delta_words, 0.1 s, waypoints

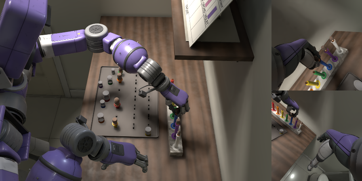R -45 793 376, 0 100 0, 99 0 13, 96, tips 15 -12 123, 21 106 124, 4 106 125, -13 107 122. L 156 916 656, 13 99 4, -90 10 42, 10, tips 12 -33 123, 24 -57 125, 6 -58 125, -10 -43 56. Base. Camera 1055, -1 77 64, 100 1 0

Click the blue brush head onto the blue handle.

R right 2 L right 1 up 1 away 1 tipleft 1 open 2t500501500i500499500m500499500r500500500 B500500500
